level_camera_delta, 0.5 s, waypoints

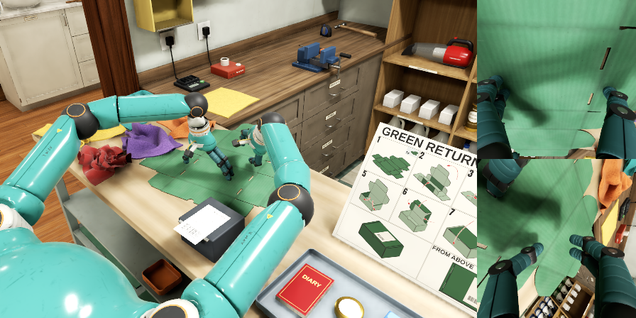R 22 648 1030, -24 73 64, -27 -68 68, 40, tips 0 -29 145, 12 28 146, -12 28 146. L -112 683 988, 7 99 14, -86 -1 50, 126, tips 0 82 141, 12 -86 139, -12 -81 142. Base. Camera 1555, -1 55 83, 100 2 0

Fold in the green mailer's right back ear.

R525494487500500500499t500500500i500500500m500500500 L500509500502500504500t500499500i500505503m500502501 B500500500
